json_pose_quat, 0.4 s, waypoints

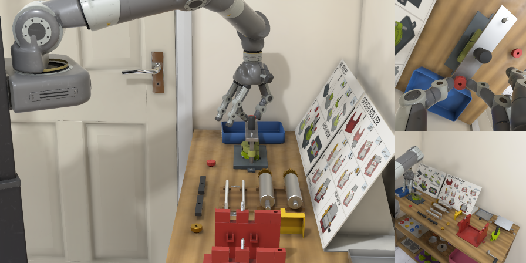R 730 111 927, 0 0 -100, -100 -5 0, 21, tips 0 -24 175, 30 97 176, 0 21 178, -30 103 173. Base. Camera -260 -1647 1551, 39 86 -32, 91 -41 0
{"arm": {"position": [0.730, 0.111, 0.927], "rotation": [0.001, 0.723, -0.691, 0.002], "gripper": 0.021, "thumb": [0.000, -0.024, 0.175], "index": [0.030, 0.097, 0.176], "middle": [0.000, 0.021, 0.178], "ring": [-0.030, 0.103, 0.173]}, "base": [0.000, 0.000, 0.000]}

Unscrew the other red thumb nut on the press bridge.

{"arm": {"position": [0.730, 0.111, 0.929], "rotation": [-0.002, 0.709, -0.706, -0.001], "gripper": 0.009, "thumb": [0.000, -0.025, 0.175], "middle": [0.000, 0.022, 0.178], "ring": [-0.030, 0.102, 0.173]}}
